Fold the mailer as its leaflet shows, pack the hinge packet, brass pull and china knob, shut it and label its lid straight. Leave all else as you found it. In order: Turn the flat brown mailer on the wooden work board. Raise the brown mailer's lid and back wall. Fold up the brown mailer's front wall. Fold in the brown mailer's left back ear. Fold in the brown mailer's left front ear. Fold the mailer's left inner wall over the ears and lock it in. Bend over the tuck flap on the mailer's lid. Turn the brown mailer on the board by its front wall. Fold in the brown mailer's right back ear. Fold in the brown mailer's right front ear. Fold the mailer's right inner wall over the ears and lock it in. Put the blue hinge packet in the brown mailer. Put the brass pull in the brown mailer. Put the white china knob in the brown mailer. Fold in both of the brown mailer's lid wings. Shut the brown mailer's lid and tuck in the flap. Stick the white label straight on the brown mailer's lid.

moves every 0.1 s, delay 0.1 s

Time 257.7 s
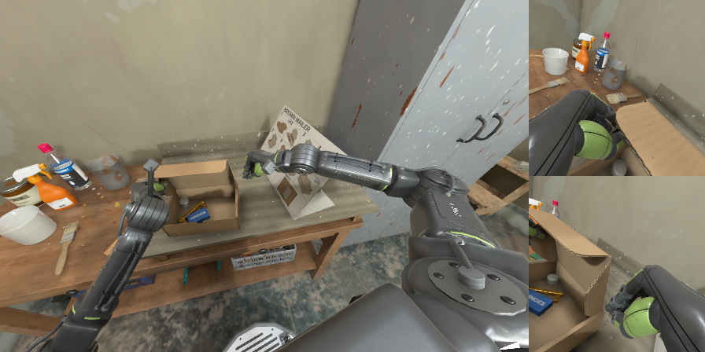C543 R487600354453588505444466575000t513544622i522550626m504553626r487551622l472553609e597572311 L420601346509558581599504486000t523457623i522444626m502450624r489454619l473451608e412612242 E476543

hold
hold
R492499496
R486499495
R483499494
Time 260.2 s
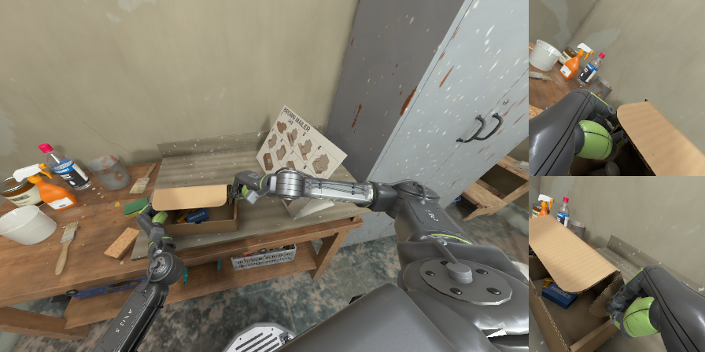C543 R478611342453588505444466575000t512544622i522550625m504553626r487551622l472553609e591582312 L420611338507511599598516491000t523457623i522444626m502450624r489455619l474451608e417623217 E476543

hold
hold
Lm503510495l497501500
R505497499
R514493499
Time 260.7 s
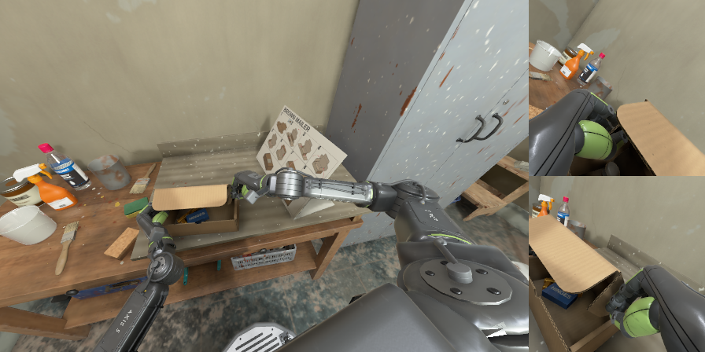C543 R479611342453588505444466575000t512544622i522550625m504553626r487551622l472553609e592582312 L420611338507511599598516491000t524457623i522444626m505449625r488455619l474451609e417623217 E476543

R519486497t501500500i501501500m500500499l500501500 Li497518493m500507497
R517478496t501494501i501505501m500503500r500505500l500505500
R512470494t501488501i501511501m500507500r500508500l500509500 Li499516494m499507497l496500500
R508464493t501487501i500511501m500508500r500508500l500507500 Li503513495m500508496
R501462491500500500500t501488501i500511500m500510500r500509500l499510500
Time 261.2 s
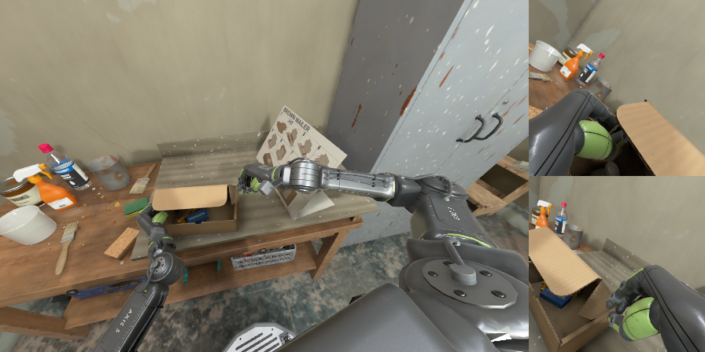C543 R486598340453588506444466575010t513534623i523560626m504559625r487558621l473561609e599573310 L420611338507511599598516491000t523457623i520444626m505448625r488454619l474451609e417623217 E476543

R492462490i499507500r500508500l500508500e492487511 Li500516494m500509496l496500500
R481468490500501500500e479493518 Li498517493
R471477491i499501499
R464486492500501500500t501500501i499499499
R461492493 Lt500466479i502514495l495501500
